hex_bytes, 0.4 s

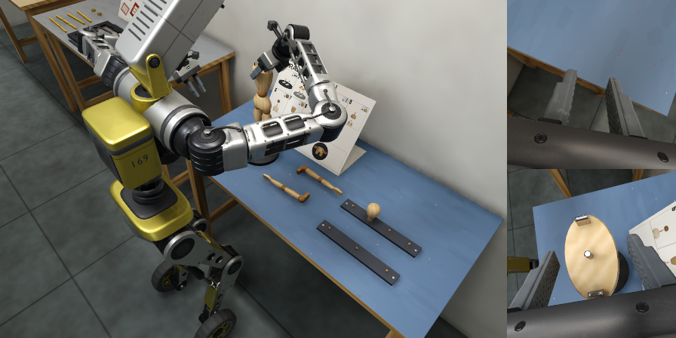R 21 617 1052, -44 78 45, 72 1 69, 72. L -235 824 1242, 48 82 -32, -56 1 -83, 31. Base. Camera 979, -1 72 70, 100 1 0

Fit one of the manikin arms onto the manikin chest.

7E080F6247C07C785D953800800800800800800B72800800800
